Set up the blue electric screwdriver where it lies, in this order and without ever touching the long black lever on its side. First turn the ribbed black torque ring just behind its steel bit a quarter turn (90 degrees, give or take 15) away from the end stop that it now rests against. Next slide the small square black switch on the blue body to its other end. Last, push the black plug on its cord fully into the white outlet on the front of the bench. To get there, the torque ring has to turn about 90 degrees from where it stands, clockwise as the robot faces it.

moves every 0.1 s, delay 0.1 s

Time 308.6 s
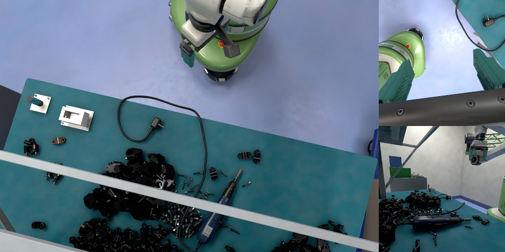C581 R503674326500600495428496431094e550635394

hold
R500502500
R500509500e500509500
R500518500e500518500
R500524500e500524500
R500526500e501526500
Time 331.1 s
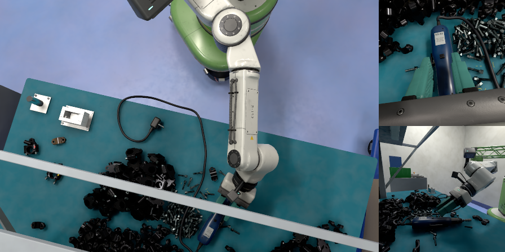C581 R516737219458557429414501552031e522688343

R495508491496501503500
R495507491
R496504492499500500500
R496501493
R497501495
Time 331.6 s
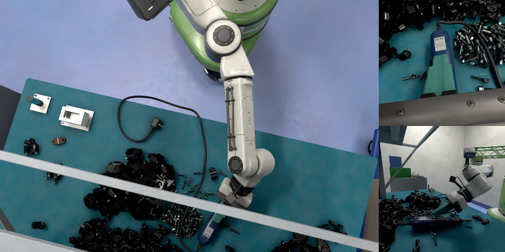C581 R514741215455552427415500553000e516694338

R497500495
R497499495
R497499496
R498499497
hold
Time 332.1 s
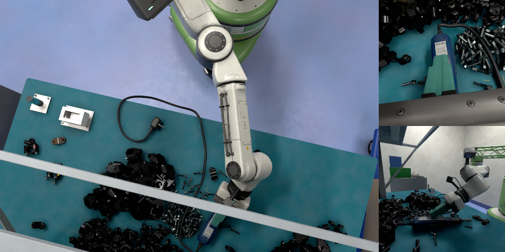C581 R512741213455552427415500552000e510695335

R500498500500500500510
R503492504
R506485509499500500540
R509480514500500500540
R509481517500500500540
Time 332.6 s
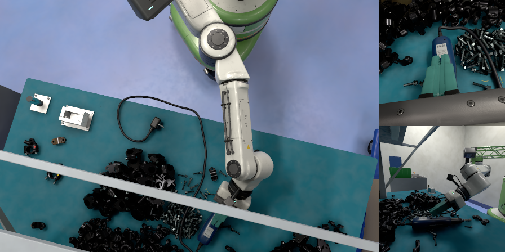C581 R513738214456552427415501552006e514693337

R506487512500500501540
hold
hold
hold
hold
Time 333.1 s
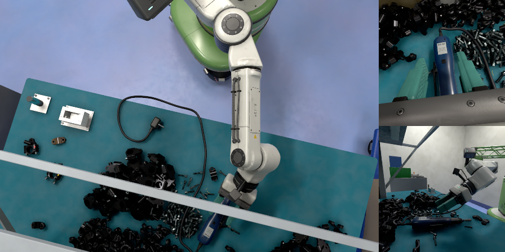C581 R516733218455551427415500552051e522688343

R499491511496499502500
R498483522493497504500
R500479529491497505500
R497481528491497505500
R498487520
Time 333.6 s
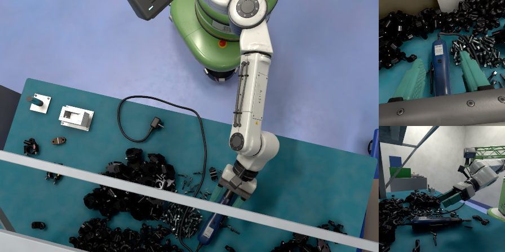C581 R515727226455543422413500550055e534683355

hold
hold
R501500500499500501500
hold
R500500500500500500500
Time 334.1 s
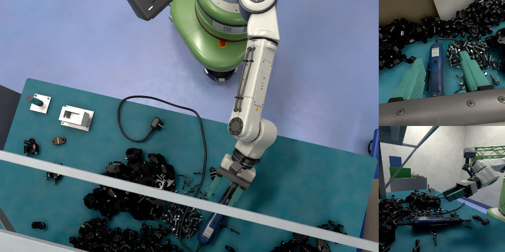C581 R515724231456538419412500548055e538681361

hold
Re499497498
hold
Re500498499
Re500498499
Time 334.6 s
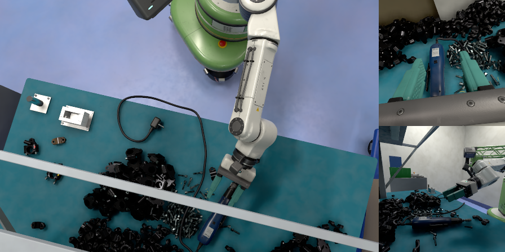C581 R515724230456538419412500548055e538681361

Re500497499
R500501500e500497499
Re500497499
Re500497499
Re500497499
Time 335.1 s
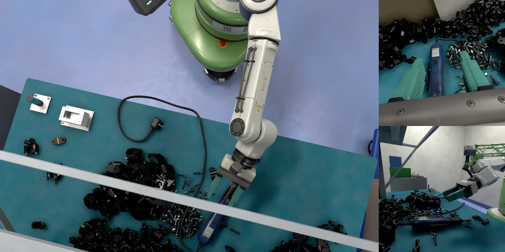C581 R515724230456538419412500548055e538679360

Re500495498
Re500495498
Re498495499
Re499495499
Re498496498
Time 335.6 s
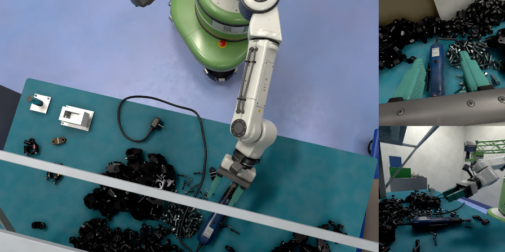C581 R515724230456538419412500548055e538677360

Re498496499
Re497495498
Re497496498
Re497496498
Re497497499
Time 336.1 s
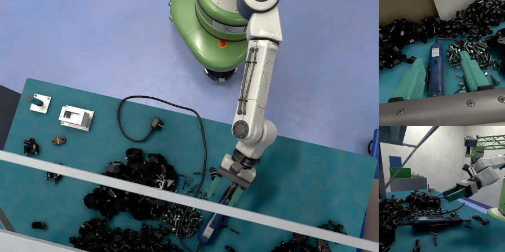C581 R515724230456538419412500548055e537674359

Re496497499
Re495496498
Re494496498
Re494496498
Re494496498
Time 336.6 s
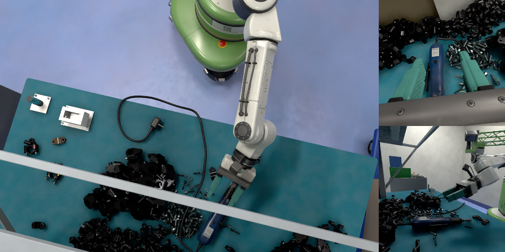C581 R515724230456538419412500548055e534673358

Re493496498
Re492495497
Re491495497
Re490495497
Re489495496
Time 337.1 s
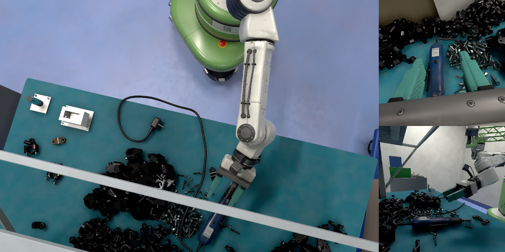C581 R515724230456538419412500548055e529670357

Re489494496
R500499500e489494496
Re489494496
Re490495496
Re492495496
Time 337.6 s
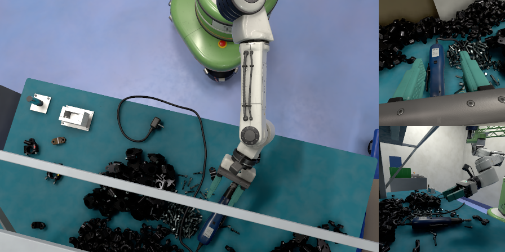C581 R515724230456538419412500548055e524667355

Re492495496
Re493495497
R500498500e494496497
Re495497498
hold
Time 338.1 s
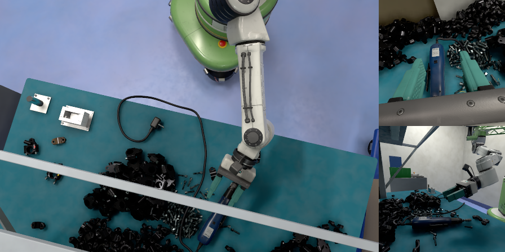C581 R515724230456538419412500548055e520665353

hold
hold
hold
hold
R499500499
R498500497499498501500
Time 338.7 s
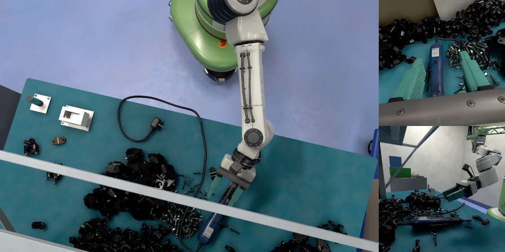C581 R515724230456538419412500548055e520665353

R495501495497496501500
R494501493496495501500
R492502491496493502500
R491503489496491503500
R490503488495489503500
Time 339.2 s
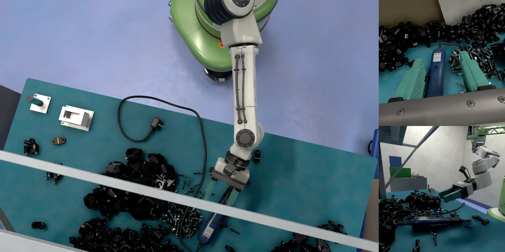C581 R512725227463532413408500540055e518668353

R490503488494488504500
R492502489494486504500
R491502491494484505500
R487501492493483505500
R483499494493482505500
